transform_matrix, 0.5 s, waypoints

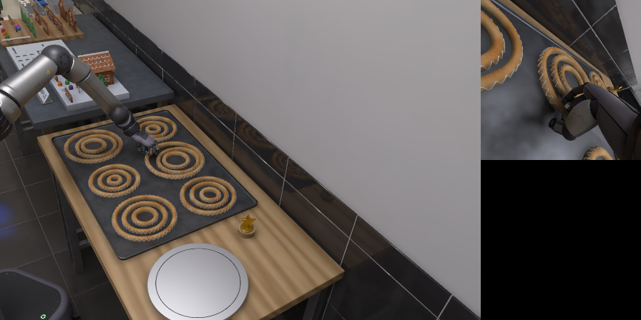R 517 -376 9, 0 0 -100, 19 -98 0, 3, tips 15 30 89, 15 54 91, 5 37 57, -9 34 51. Base. Camera -652 -1095 1022, 77 23 -60, 35 -93 9
matrix: 0.983 0.186 0.002 0.517 0.186 -0.983 -0.002 -0.376 0.001 0.003 -1.000 0.009; gripper: 0.003; thumb: 0.015 0.030 0.089; index: 0.015 0.054 0.091; middle: 0.005 0.037 0.057; ring: -0.009 0.034 0.051
base: 0.000 0.000 0.000

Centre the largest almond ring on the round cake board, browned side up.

matrix: 0.984 0.178 0.001 0.505 0.178 -0.984 0.000 -0.383 0.001 0.001 -1.000 0.115; gripper: 0.000; thumb: 0.016 0.041 0.084; index: 0.018 0.039 0.083; middle: 0.005 0.037 0.054; ring: -0.009 0.035 0.048
